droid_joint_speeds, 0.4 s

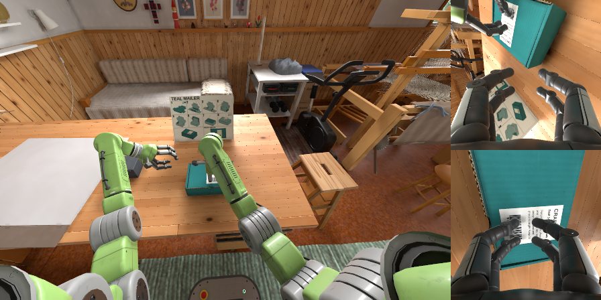R joints -27 8 58 50 43 -132 73, 561 19 947, 20 0 -98, 98 0 20, 20, tips 18 -18 146, 18 18 146, -18 18 147, -18 -18 147. L joints 22 11 63 35 94 -130 -29, 614 224 1014, 26 -66 -71, -26 66 -71, 39, tips 18 27 146, 18 -28 146, -18 -28 147, -18 27 147. Torso joints 712. Base. Head -4 45. Camera 113 -4 1566, 71 -5 -71, -7 -100 0

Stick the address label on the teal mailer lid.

[0.41, -0.37, 0.46, 0.16, 0.60, -0.16, -0.06, 0.69, 0.000, -0.026, -0.001, 0.000, 0.022, 0.000, 0.000, 0.022, 0.000, 0.000, -0.025, 0.000, 0.00, -0.03, 0.03, 0.01, 0.01, -0.01, 0.02, 0.69, 0.000, 0.000, 0.000, 0.000, 0.000, 0.000, 0.000, 0.000, 0.000, 0.000, 0.000, 0.000, 0.001, 0.001, 0.000, 0.000, 0.00, 0.00]
